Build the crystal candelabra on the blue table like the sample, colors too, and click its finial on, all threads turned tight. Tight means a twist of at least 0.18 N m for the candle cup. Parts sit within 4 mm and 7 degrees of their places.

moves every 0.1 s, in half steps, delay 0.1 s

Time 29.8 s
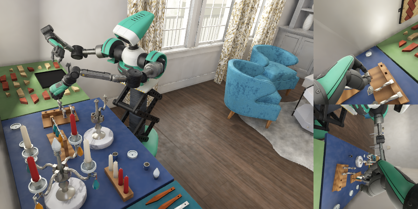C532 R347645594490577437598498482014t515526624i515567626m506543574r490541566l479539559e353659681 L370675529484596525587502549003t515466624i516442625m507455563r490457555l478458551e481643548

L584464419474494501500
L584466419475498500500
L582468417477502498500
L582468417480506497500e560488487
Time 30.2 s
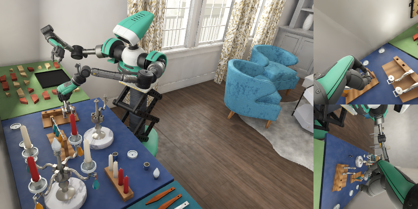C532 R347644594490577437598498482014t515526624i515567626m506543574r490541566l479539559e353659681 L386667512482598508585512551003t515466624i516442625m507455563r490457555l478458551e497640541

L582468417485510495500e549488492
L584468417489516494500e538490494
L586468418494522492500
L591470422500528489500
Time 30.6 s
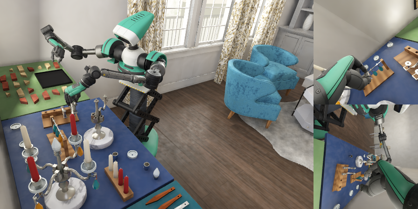C532 R347645594490577437598498482014t515526624i515567626m506543574r490541566l479539559e353659681 L403661495484599498589515543003t515466624i516442625m507455563r490457555l478458551e507638539

L595472428504534489500
L598482452506540489500
L598498486510548489500
L580520520512550489500
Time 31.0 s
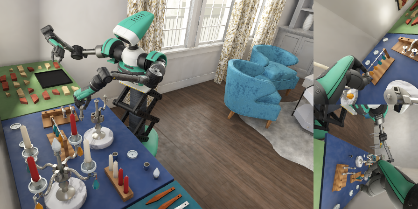C532 R347644594490577437598498482014t515526624i515567626m506543574r490541566l479539559e353659681 L422656481491600502597508523003t515466624i516442625m507455563r490457555l478458551e506636539

L549540543514546490500
L519552547512538491500
L503546533509528493500
L498532516506516496500
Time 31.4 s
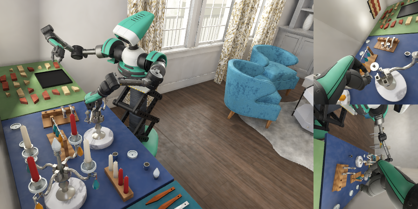C532 R347644594490577437598498482014t515526624i515567626m506543574r490541566l479539559e353659681 L433663487499599512600502493003t515466624i516442625m507455563r490457555l478458551e507639539

hold
hold
L502498501500500500500
hold
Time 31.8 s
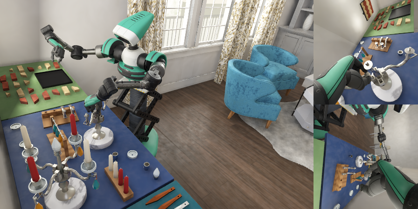C532 R347644594490577437598498482014t515526624i515567626m506543574r490541566l479539559e353659681 L433667489502599515599500485003t515466624i516442625m507455563r490457555l478458551e505641539

L499500502
L499504504502500501500
L499508504504500501500
L499508502
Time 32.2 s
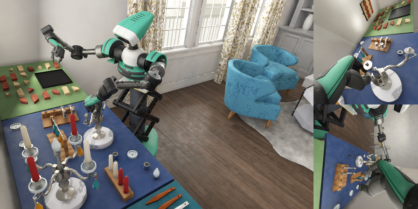C532 R347644594490577437598498482014t515526624i515567626m506543574r490541566l479539559e353659681 L433667490502599515599501485003t515466624i516442625m507455563r490457555l478458551e505641539

L499506502
hold
L500502500
L500502500
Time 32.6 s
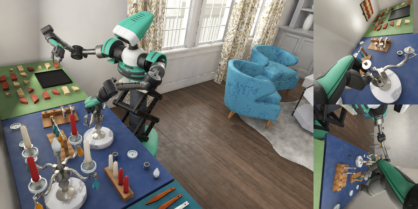C532 R347645594490577437598498482014t515526624i515567626m506543574r490541566l479539559e353659681 L433669490501599517599501485003t515466624i516442625m507455563r490457555l478458551e505642539

hold
L500502500
L500502500
L502504501
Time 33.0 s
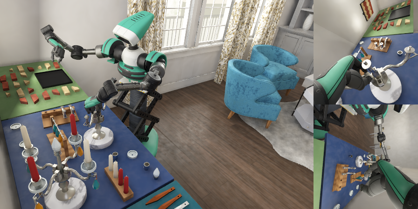C532 R347644594490577437598498482014t515526624i515567626m506543574r490541566l479539559e353659681 L433670490501599516599501485003t515466624i516442625m507455563r490457555l478458551e505642539

L501504503e508500501
L502506501500498500500t504472488e509498499
L500508500
L500510500
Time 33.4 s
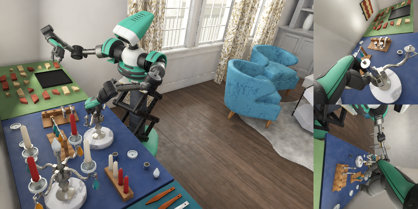C532 R347644594490577437598498482014t515526624i515567626m506543574r490541566l479539559e353659681 L433671490501599516599501486003t515466624i516442625m507455563r490457555l478458551e506642539

L500510500
L502510501
L502510501
L501510503
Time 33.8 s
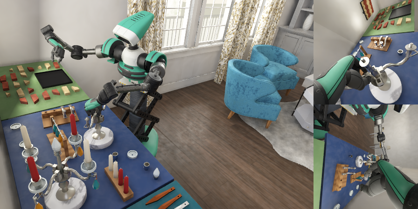C532 R347645594490577437598498482014t515526624i515567626m506543574r490541566l479539559e353659681 L433673490501599517599501486003t516466624i516442625m507455563r490457555l478458551e507643539

L499510502
L500506500
L500502500
hold
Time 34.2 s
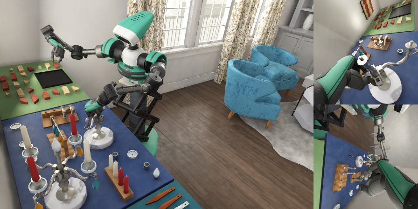C532 R347644594490577437598498482014t515526624i515567626m506543574r490541566l479539559e353659681 L433675490501599517599501486003t515466624i516442625m507455563r490457555l478458551e507644539

hold
Lt503481493i504519492
Lt501496499i501505499
Lt500501500i499500500
Lt500502500i498499500
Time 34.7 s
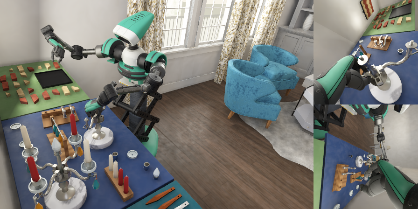C532 R347645594490577437598498482014t515526624i515567626m506543574r490541566l479539559e353659681 L433675490501599517599501486004t516467624i517441626m507455563r490457555l478458551e507644539

Lt500501500i499498500
Lt500502500
Lt500506500i499493499m500500502r500501502l500501501
Lt500508500i499491499m500503504r500504503l501502505
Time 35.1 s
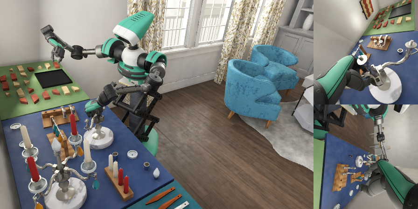C532 R347644594490577437598498482014t515526624i515567626m506543574r490541566l479539559e353659681 L433675490501599517599501486008t515470624i516438626m507455563r490457556l478458551e507645539

Lt500506500m500500505r500501505l500501503
Lm500502505r500501504l501502503
L500496500m500500506r500500506l501502503
L501488498m500500503
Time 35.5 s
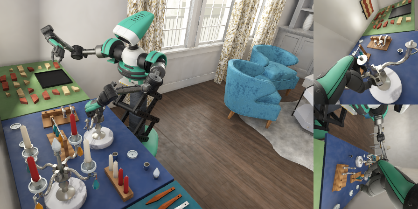C532 R347644594490577437598498482014t515526624i515567626m506543574r490541566l479539559e353659681 L433675490501599516599501486018t515476624i515430625m507457569r490459561l478461555e507645539

L501478498m500500502r500500504
L499472496m500500502l500500501
L499472496l500500501
L499474496m499500502
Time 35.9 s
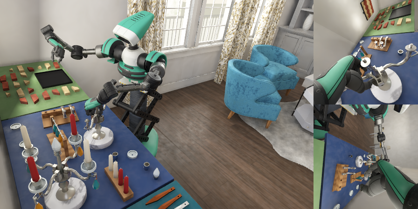C532 R347644594490577437598498482014t515526624i515567626m506543574r490541566l479539559e353659681 L433671489501599517599501486019t515477624i515429625m507457572r490460566l479462558e506643539

L501470496m499499502l500499501
L501460496
L499446496501498503500
L500426500501494504500
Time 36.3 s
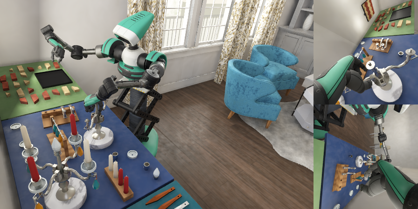C532 R347644594490577437598498482014t515526624i515567626m506543574r490541566l479539559e353659681 L433664488501599517599502486019t515477624i515429625m506457574r490460566l478461559e502639540

L502406507502488505500
L503390522504484508500
L499384538506482508500e542466500
L496390560506482508500e562474499
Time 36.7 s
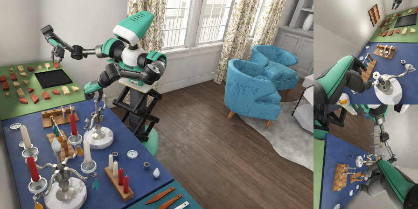C532 R347645594490577437598498482014t515526624i515567626m506543574r490541566l479539559e353659681 L433645491495598518600506495019t515477624i515429625m506456574r490460566l478461559e502632541

L487402578506482508500
L475426595506482508500
L461456605508480507500
L444488605509482505500
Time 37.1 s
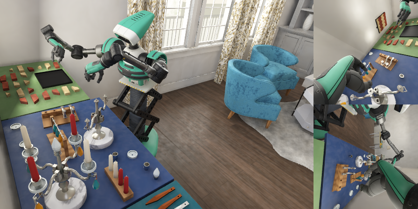C532 R347644594490577437598498482014t515526624i515567626m506543574r490541566l479539559e353659682 L429628507487597520599512508019t515477624i515429625m506456574r490460566l478461559e514628540

L429518598509482503500
L421544587510482501500e495514496
L417560573512482502500e484514497
L416574559510484501500e478520496
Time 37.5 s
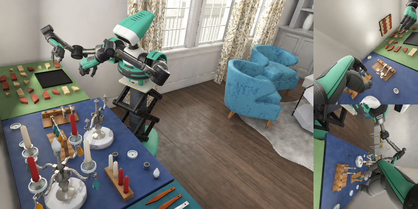C532 R347645594490577437598498482014t515526624i515567626m506543574r490541566l479539559e353659682 L415632526483595524597512521019t515477624i515429625m506456574r490460566l478461559e517631540

L415580549511484500500
L414592540511482498500
L414588533511482498500
L417596530510482497500
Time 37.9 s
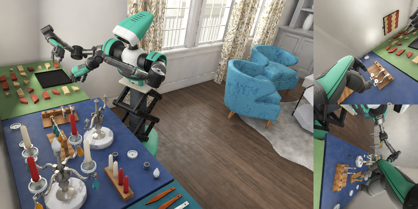C532 R347644594490577437598498482014t515526624i515567626m506543574r490541566l479539559e353659681 L397648535480593530594509533019t515477624i515429625m506456574r490460566l478461559e510635539

L421598525508482494500e442522509
L422600521508482494500e438522512
L425602520508484494500e437528516
L429608520506488496500e438538519
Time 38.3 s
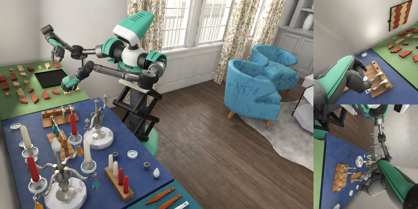C532 R347644594490577437598498482014t515526624i515567626m506543574r490541566l479539559e353659681 L381667541480592534590504544019t515477624i515429625m506456574r490460566l478461559e498640541

L434606519e441540522
L444600521500496500500e448540522
L455588520e459538521
L469570517e471530517
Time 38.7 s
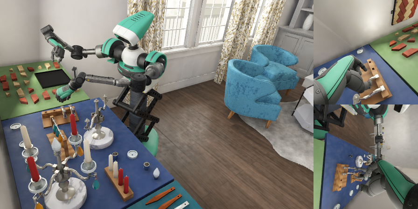C532 R347645594490577437598498482014t515526624i515567626m506543574r490541566l479539559e353659681 L369688545480591535588501548019t515477624i515429625m506456574r490460566l478461559e486648545

L478554514
L488542511
L493530508
L496514505
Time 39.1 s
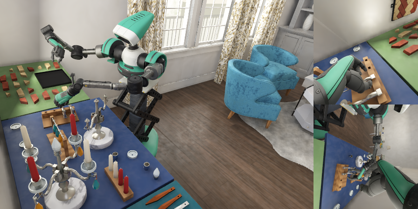C532 R347644594490577437598498482014t515526624i515567626m506543574r490541566l479539559e353659681 L365699548480592535588501548019t515477624i515429625m506456574r490460566l478461559e481653548

hold
hold
L500510506
L499520510500502500500
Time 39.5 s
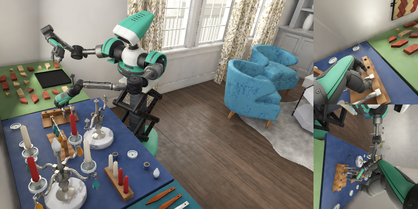C532 R347644594490577437598498482014t515526624i515567626m506543574r490541566l479539559e353659681 L364700548480592535587501548019t515477624i515429625m506456574r490460566l478461559e481654548

L495528513
L494526511
L495522509
L498514506
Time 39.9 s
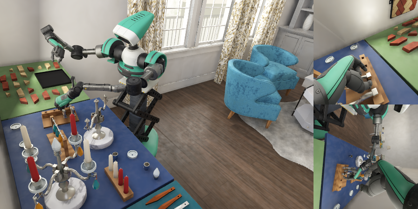C532 R347645594490577437598498482014t515526624i515567626m506543574r490541566l479539559e353659681 L363705550480592535588501548019t515477624i515429625m506456574r490460566l478461559e480657549

L499508504
hold
hold
hold
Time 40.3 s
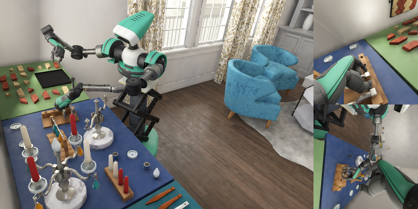C532 R347644594490577437598498482014t515526624i515567626m506543574r490541566l479539559e353659681 L363707551480592535588501548019t515477624i515429625m506456574r490460566l478461559e479658550

hold
hold
L502498501
L502496501
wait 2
L500500500
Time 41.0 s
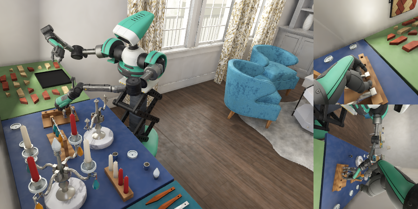C532 R347644594490577437598498482014t515526624i515567626m506543574r490541566l479539559e353659681 L363707551480592535588501548019t515477624i515429625m506456574r490460566l478461559e479657549

hold
Lt500498500i500502500
Lt500496500i500504500
Lt500496500
Lt500496500i500504500
Lt500497500i500504500
Lt500497500i500504500
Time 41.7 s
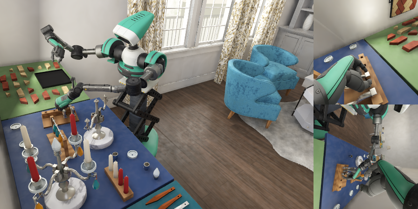C532 R347644594490577437598498482014t515526624i515567626m506543574r490541566l479539559e353659681 L363707551480592535588501548013t515473624i515432625m506456574r490460566l478461559e479658550

Lt500497500i500504500
Lt499497500i500504500
Lt499497500i500504500
Lt500497500i501505500
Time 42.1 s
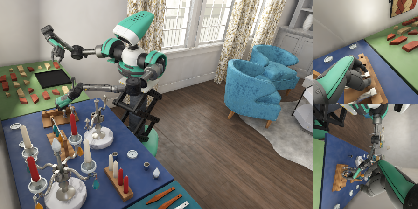C532 R347644594490577437598498482014t515526624i515567626m506543574r490541566l479539559e353659681 L363707551480592535588501548007t515469624i515437625m506456574r490460566l478461559e479658550

Lt500496500i500500499
Lt501500500i500502500
Lt501490497i502512496m500500498r500500499l501500499
Lt502480492i504523491m500500497r500500497l501500497
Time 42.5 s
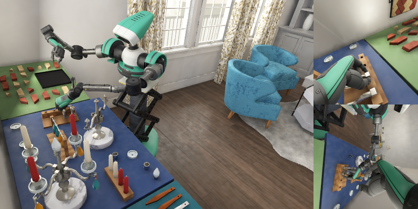C532 R347644594490577437598498482014t515526624i515567626m506543574r490541566l479539559e353659681 L363707551480592535588501548005t515467624i516438626m506456575r490460566l478461559e479657550

L500498500t503472488i505529486m500500497
L500490500m500500497r500500497l501500497
L502480501m500500497r500500497
L503472499m500500497r500500497l501499498
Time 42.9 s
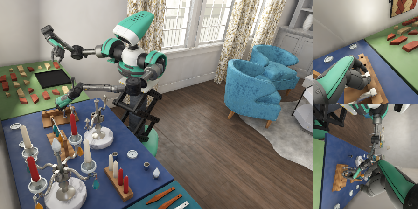C532 R347645594490577437598498482014t515526624i515567626m506543574r490541566l479539559e353659681 L363706551480592535588501548002t515465624i517441625m506456571r490460562l479461556e479657550

L503474499m500500497r500500497l500500498
L501474498
L500472500m500500497r500499497l500500498e499482497
L501462498e501476496
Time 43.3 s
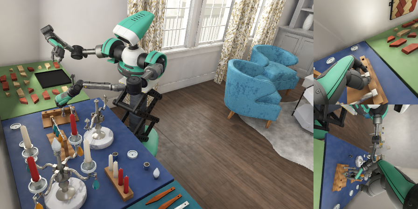C532 R347644594490577437598498482014t515526624i515567626m506543574r490541566l479539559e353659681 L363701551480592535588501548002t514465624i517441625m506456567r490460559l479461553e480655549

L503454497t505473488m500500497l500499499
L508438494m500500497r499499499l500499499
L516426491500496500500
L529408485497488503500
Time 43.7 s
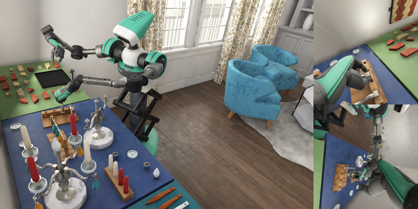C532 R347645594490577437598498482014t515526624i515567626m506543574r490541566l479539559e353659681 L364691550480592535588501548002t515465624i517441625m506456563r490459557l479459552e481651548

L543400481494478504500m500499499r500499499l500499499e549442475
L560398474492472506500e562438473
L573406473492472504500e572444477
L585418469493472502500e581454480
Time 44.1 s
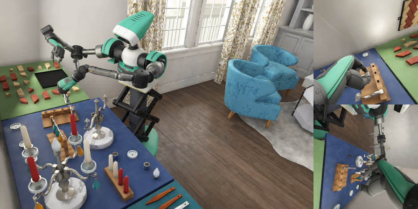C532 R347645594490577437598498482014t515526624i515567626m506543574r490541566l479539559e353659681 L373672546472592527579506561002t515465624i517441625m506455562r490458556l478458551e490641543

L592428467495472502500e586462484
L600440463497470501500e587470488
L603446460498470499500e585474494
L606454457499470496500e585482498
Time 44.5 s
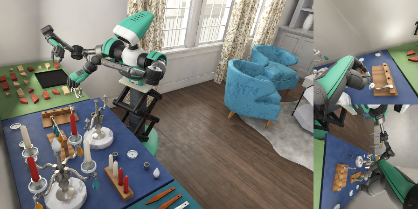C532 R347645594490577437598498482014t515526624i515567626m506543574r490541566l479539559e353659681 L392658539465592518565510575002t515465624i517441625m506455562r490458556l478458551e507633540

L607460455499470496500e582484503
L608470453501468492500e578488506
L608478451503468491500e575492509
L608484447504468489500e570496512
